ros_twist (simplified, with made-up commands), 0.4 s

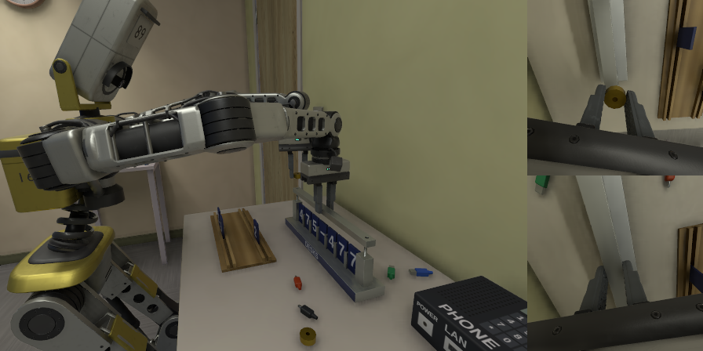R 580 -165 128, 0 0 -100, -100 -3 0, 21. L 568 -14 181, 0 0 -100, -96 29 0, 26. Base. Camera 278 -754 392, 23 94 -26, 97 -25 -4

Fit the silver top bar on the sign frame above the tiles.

right_twist: {linear: {x: -0.002, y: -0.002, z: -0.025}, angular: {x: 0.00, y: 0.00, z: 0.00}}
right_gripper: {position: 0.011}
left_twist: {linear: {x: 0.000, y: 0.000, z: 0.000}, angular: {x: 0.00, y: 0.00, z: 0.00}}
left_gripper: {position: 0.000}
cmd_vel: {linear: {x: 0.000, y: 0.000}, angular: {z: 0.000}}
